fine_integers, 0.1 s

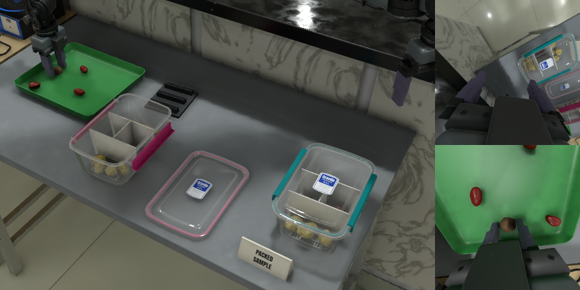R -306 -228 823, 0 1 -100, 66 -75 0, 41. L 446 458 1100, 0 0 -100, 0 -100 0, 94. Base. Camera 1132 -232 1778, -68 25 -69, 34 94 1
-30585,-22828,82283,-29374,-10979,-99,4123,44573,45787,110043,-31408,-4,-6,9400,0,0,0

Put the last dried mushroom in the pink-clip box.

-30598,-22945,81771,-29346,-10965,-3,3973,44559,45751,109997,-31416,-3,-1,9400,-12,22,-3
